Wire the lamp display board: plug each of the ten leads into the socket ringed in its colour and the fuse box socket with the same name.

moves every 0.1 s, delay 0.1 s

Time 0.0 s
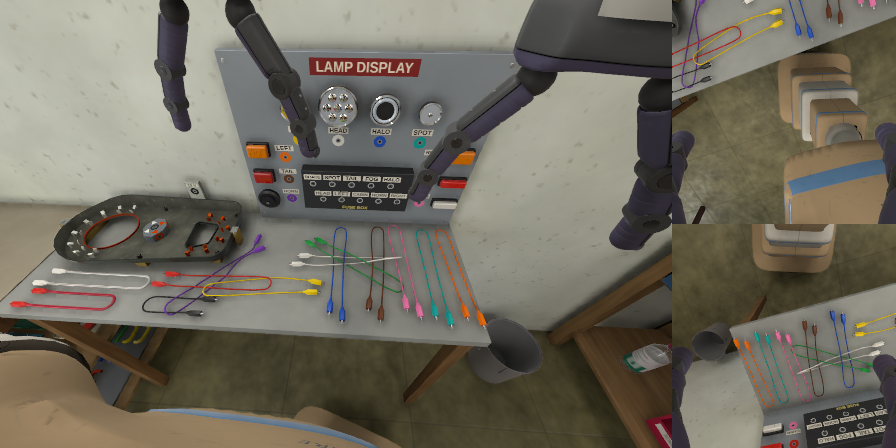C545 R533532288500600500407500536126t500426646i500574647e559472236 L475527311500600500593500464126t500575646i500426647e431468277 E521545

R500499498 L500499498
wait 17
R503501498500499501500t500501500i500499500 L501501499500499500500t500499500i500501500
R512510495502496504500t500512500i500488500e538501502 L502510503498493499500t500488500i500512500e494505513
R522520491505492508500e572506502 L504522507495486498500e487509525
R533531487507488513500t500510499i500490499 L504534512492479496500t500490500i500511500e479517538
R540538484507486516500t500507499i500490499 L503542514491474495500t500493500i500511500e474526547
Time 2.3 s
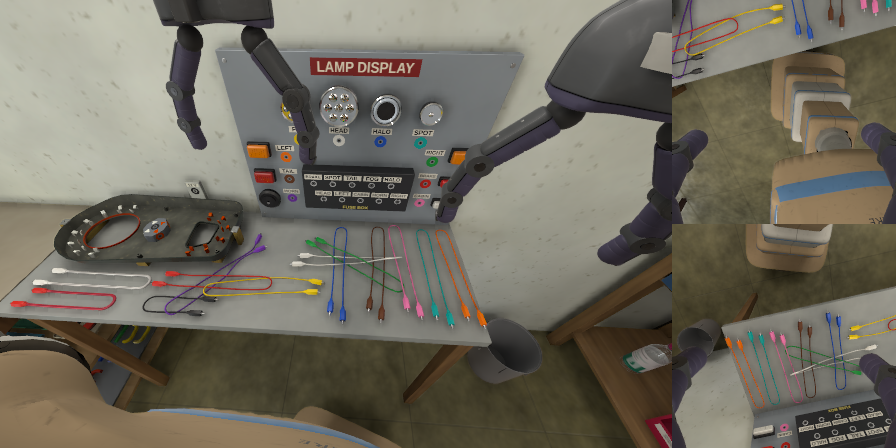C545 R539538286493600504404492528109t500437646i500562647e574473237 L476534313502600495597497476109t500563646i500437647e429470282 E521545

R543542483507485516500t500506500i500489500 L499545515492470495500t500494500i500511500e470532548
R543541483506484515500t500505500i500488500e578548481 L496544514493469495500t500495500i500511500e470534541
R542541482505484513500t500506500i500488498 L492542513493469495500t500494499i500511499
R543542483504485512500t500507500i500488494 L490542513494469495500t500493500i500511495
R543542484504485511500t500508500i500487488 L488541513494469495500t500492500i500512490
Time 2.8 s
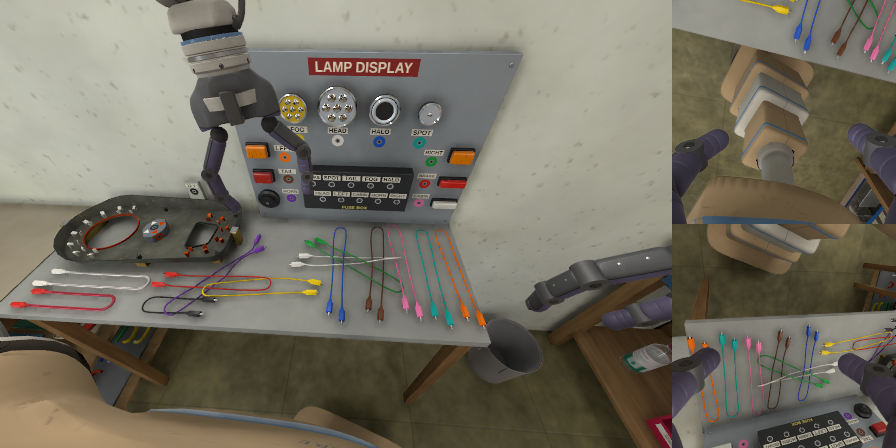C545 R559560278464593509407464499082t500447646i500545645e617494229 L474557321516598485595489529083t500553646i500454646e413486303 E521545

R545542485504485511500t500508499i500487486 L487540513495468495500t500492499i500513485
R545542486504485509500t500508496i500489490 L484539513495468495500t500492496i500511489
R546542487504485506500t500508492i500490495 L482538512495468496500t500492493i500510494
R545541488506485503500t500509490i500491499 L479536510495468496500t500492490i500510498
R546541489508484500500t500512488i500495500e506516490 L477536510495467496500t500488488i500506499
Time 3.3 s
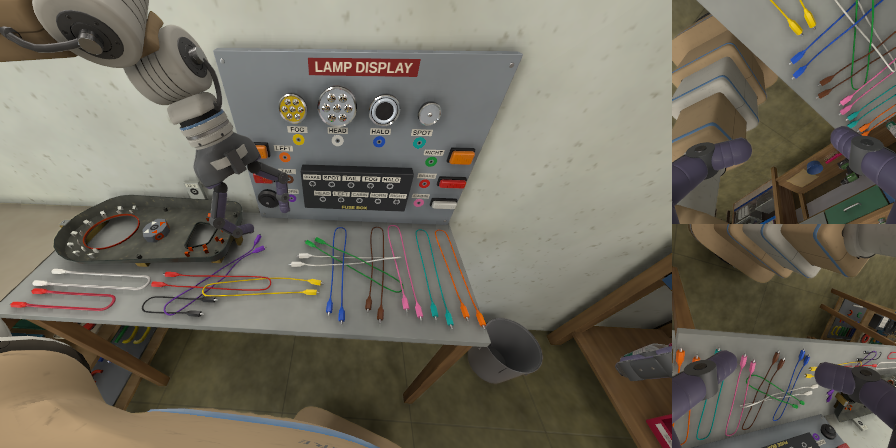C545 R582582271447585504418450473049t500460640i500526631e633517215 L467578328532594489563488576051t500540641i500473631e397505310 E521545

R546538491511485495500t500510492i500496500 L475533509495467496500t500490491i500505499
R545535495516486490500t500507496 L473532509495467496500t500492495
R537526500521488485500t500505499 L471529508495468496500t500495499i500502500
R528516504525491481500t500505500 L470527506494469497500t500495500
R517505506524494481500t500505500 L472521504494473497500t500495500
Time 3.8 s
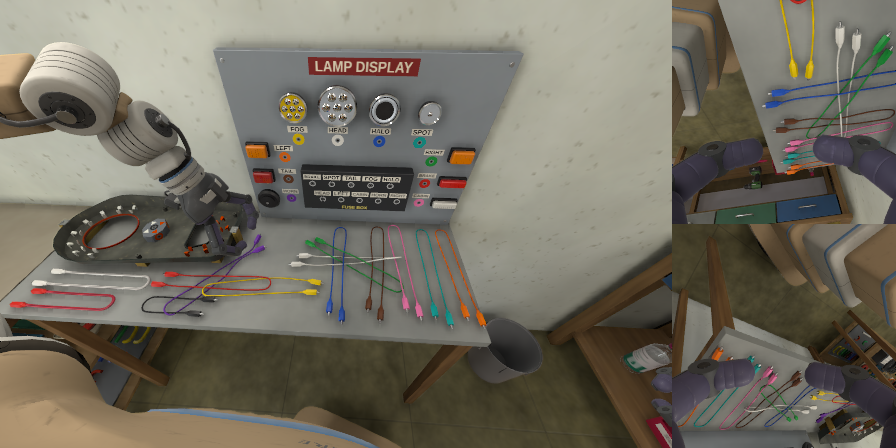C545 R604600269457589515423472443031t500474630i500521631e636526206 L454594333542591501509494599031t500526630i500479630e380522304 E521545

R508498506519498484500t500505499i500497499 L477514502496480498500
R503496505511500491500t500502500i500500501 L487507501498489499500t500498500
Rt500501499i500497499 L495502501
Rt500500501i500501500
Rt500500501 L500499499500500500500
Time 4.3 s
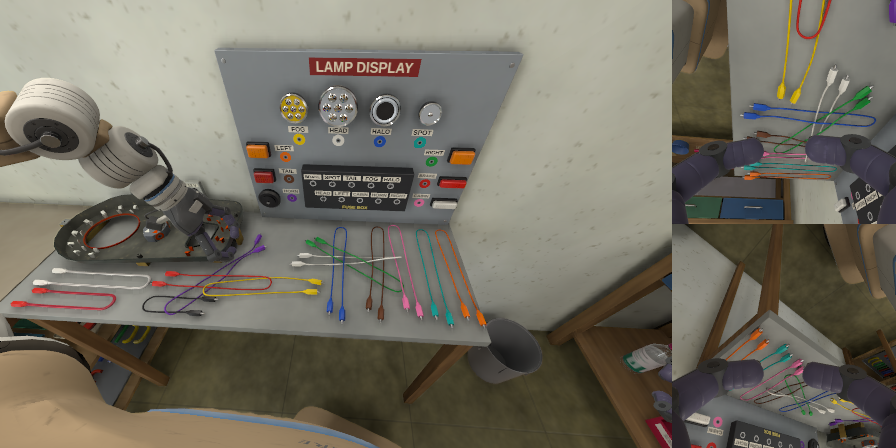C545 R608600272472590534422500437024t500479630i500519630e636532195 L447600335543590507485500599026t500522630i500479631e374531298 E521545

Rt500499500
Rt500500499
hold
hold
R499498499 L500498499
R499498498 L500497499
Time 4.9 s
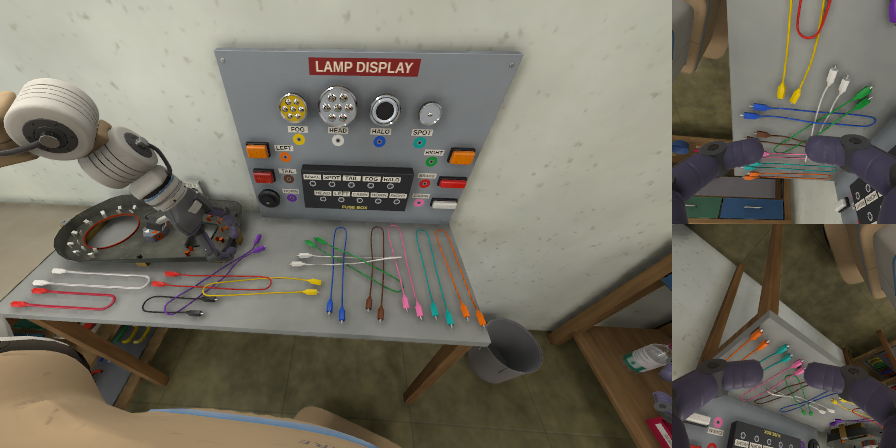C545 R608600272472590534422500437026t500478630i500521630e636532195 L447600335543590507485500599026t500522630i500479631e373531298 E521545

hold
hold
hold
B502502502
B506509507
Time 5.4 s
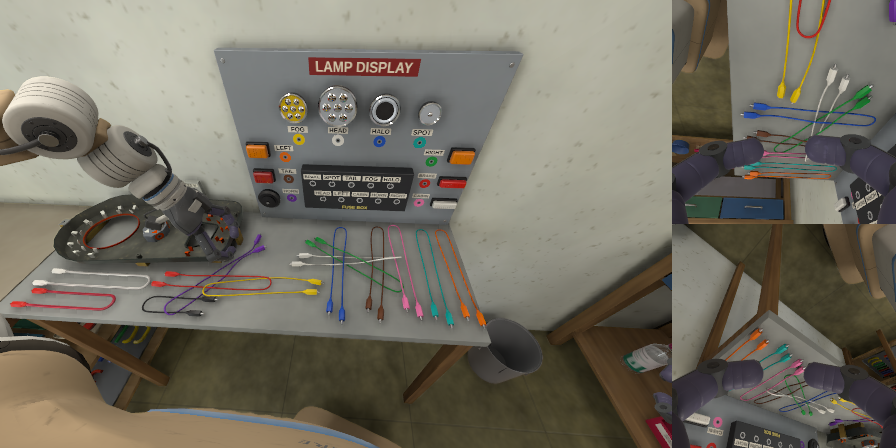C545 R608600272472590534422500437026t500478630i500521630e636532195 L447600335543590507485500599026t500522630i500479631e373531298 E521545

B513520515
B520531523
R496498502500499499500 B527539530
L497500501 B532548537
B534552540
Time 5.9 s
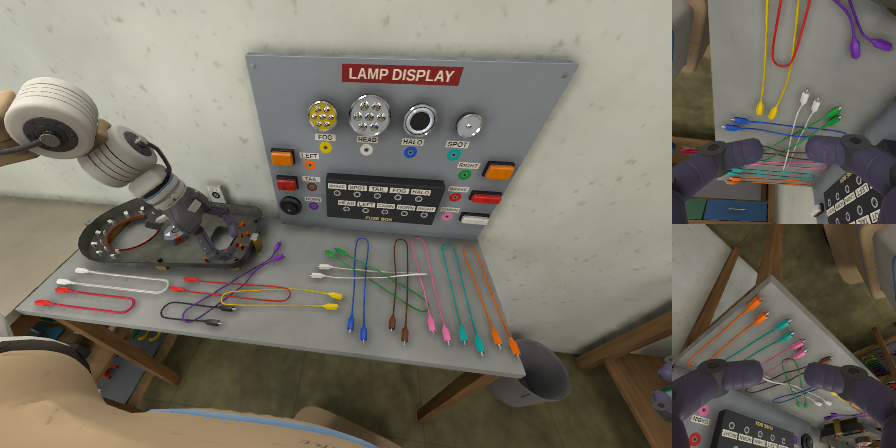C544 R607600273472590534422500437026t500478630i500521630e637531192 L446600335543590507485500599026t500522630i500479631e375531298 E521545

B536556543
B537557543
B536555542
B533551539
B530546536
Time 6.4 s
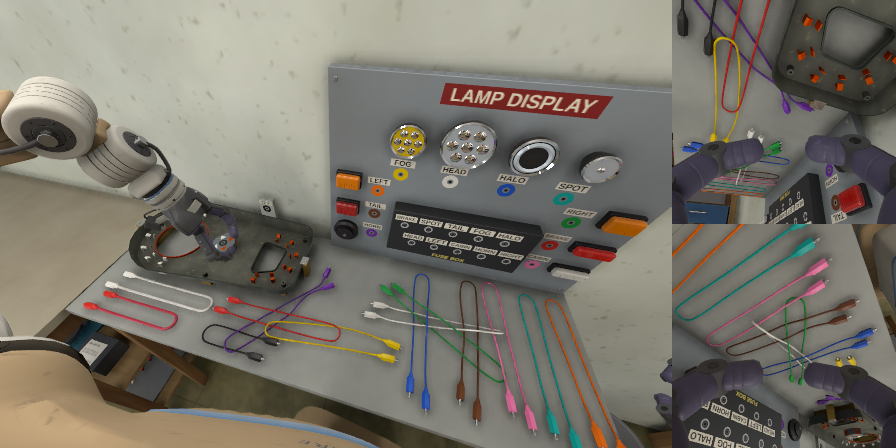C545 R608600272472590534422500437026t500478630i500521630e637532189 L447600334543590507485500599026t500522630i500479631e376531296 E521545

B525538529
B518527521
R502499497 B511517513
hold
hold
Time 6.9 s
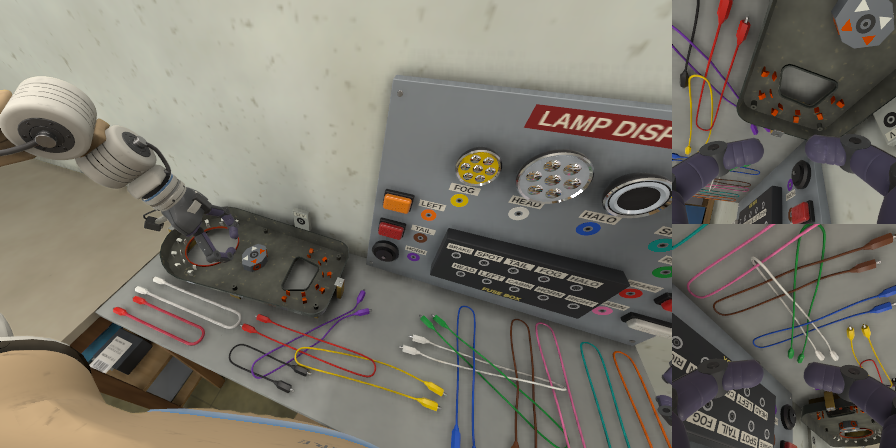C545 R608600271473590534422500437026t500478630i500521630e637532192 L447600334543590507485500599026t500522630i500479631e374531296 E521545

hold
hold
hold
E496501
E477506
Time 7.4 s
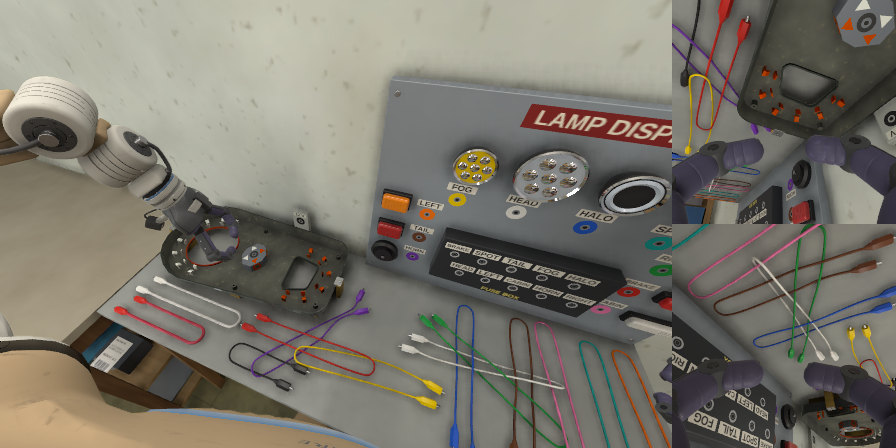C545 R608600272472590534422500437026t500478630i500521630e636532195 L447600335543590507485500599026t500522630i500479631e373531298 E521545

L500498498 E449512
E425518
E420519
R500499499 E439515
hold
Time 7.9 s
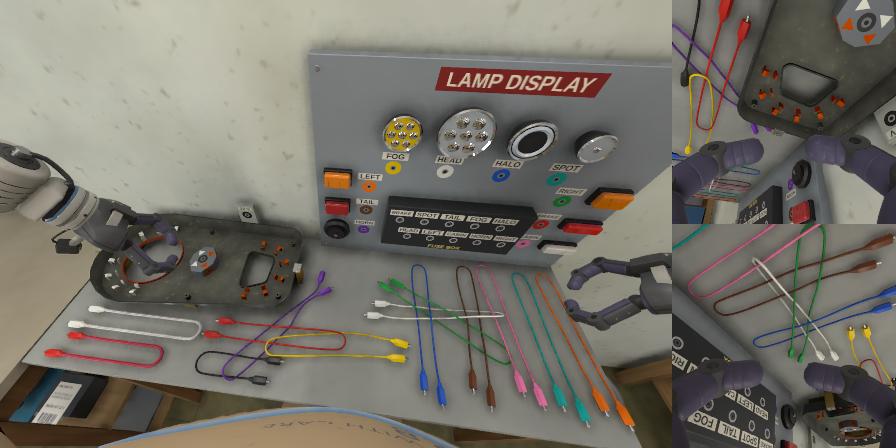C549 R592599302464590525443500418026t500478630i500521630e640531236 L420598317539590519458500591026t500522630i500479631e359530261 E505549

hold
hold
hold
hold
hold
R487505504499500500500
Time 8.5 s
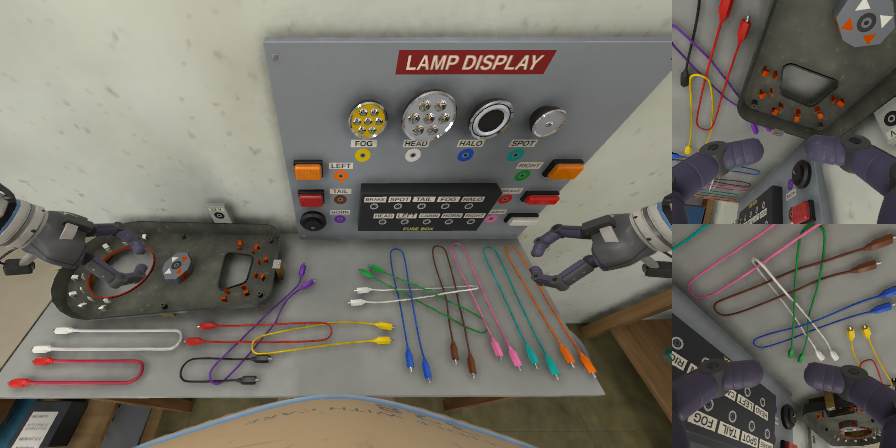C550 R586599310462590522450500413026t500478630i500521630e639530248 L413598310538590522450500587026t500522630i500479631e357529250 E500550

R471513510497499500500
R455521515496499500500e481489551
R445525518497499501500e474495558
R439528518498499502500e469500559
R439528518500500504500e464507555
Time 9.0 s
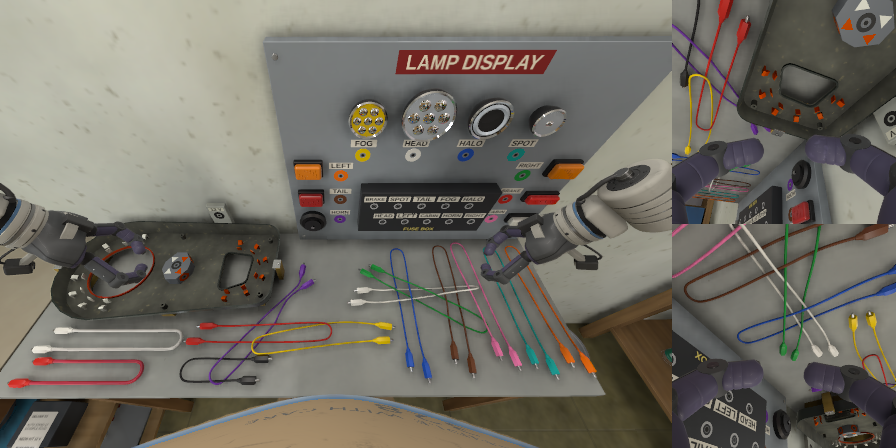C550 R567608317461591516452495413026t500478630i500521630e633526266 L413598310538590522450500587026t500522630i500479631e357529250 E500550

R440529515502500505500
R440529514503501506500
R440531514505502508500
R441533514507502509500
R446536514510503510500e469542520
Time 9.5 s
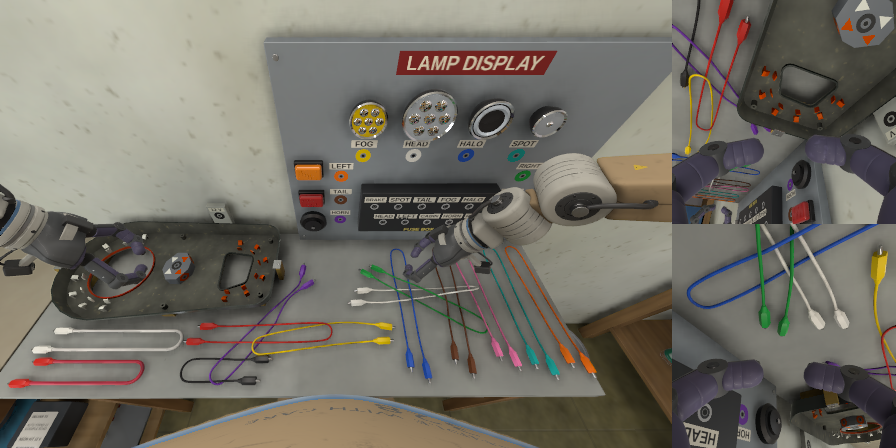C550 R536624325453586520451494413026t500478630i500521630e615535289 L413598310538590522450500587026t500522630i500479631e358529249 E500550

R452539515512503511500e473547512
R468537515510503509500e478544505
R483531514507502505500e484533501
R493519509504501503500
hold
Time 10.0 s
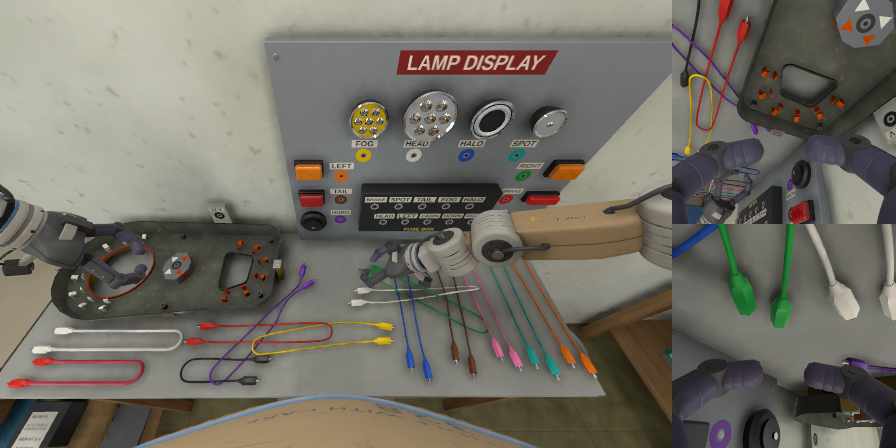C550 R518642333444576533449500414026t500478630i500521630e602555295 L413598310538590522450500587026t500522630i500479631e358529249 E500550

hold
hold
R495508504498504497500
R490516509497506494500
R490521508497505495500
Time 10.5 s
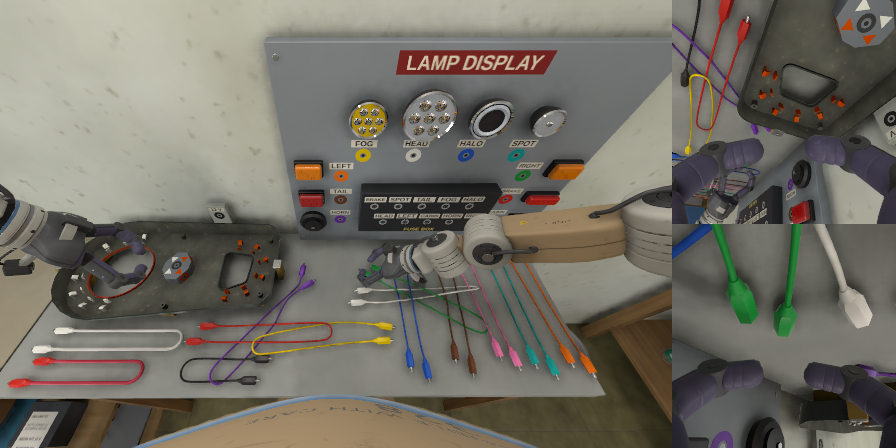C550 R516645335446577534446500416026t500478630i500521630e599557296 L413598310538590522450500587026t500522630i500479631e357529249 E500550

R496521504498503497500
R503516498499502498500
R509508494
R511503492
R511501492
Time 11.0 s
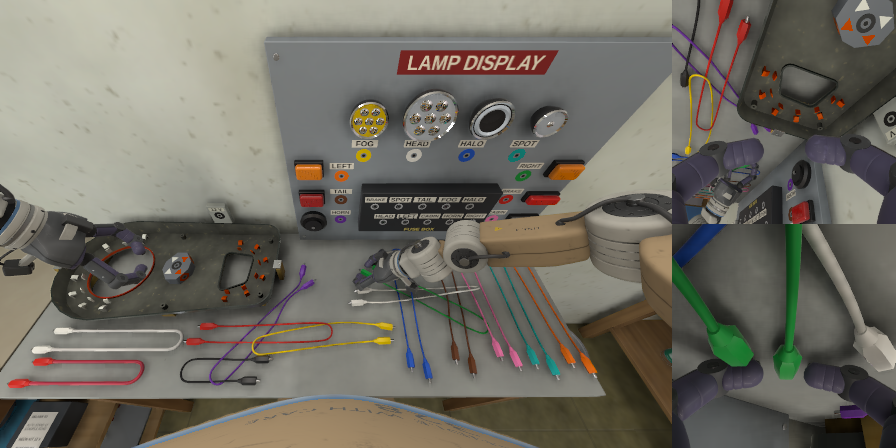C550 R516653336452581534442500418026t500478630i500521630e593562297 L413598310538590522450500587026t500522630i500479631e358529249 E500550

R508500494
hold
R501499499t500500501
hold
R501499499t500505501i500496501
